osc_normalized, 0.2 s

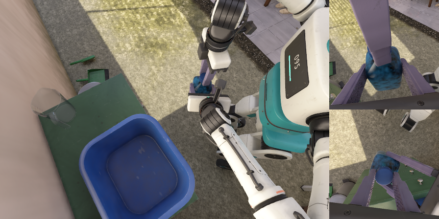R 403 50 233, 0 1 -100, -37 93 1, 37. L 400 57 169, 13 -75 -65, -98 -17 0, 71. Camera 458 410 767, 10 -35 -93, -97 -23 -1

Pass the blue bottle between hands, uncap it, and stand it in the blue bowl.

[0.000, 0.007, 0.008, -0.001, -0.012, 0.604, 0.99, 0.000, 0.000, 0.000, 0.000, 0.000, 0.000, 0.04]
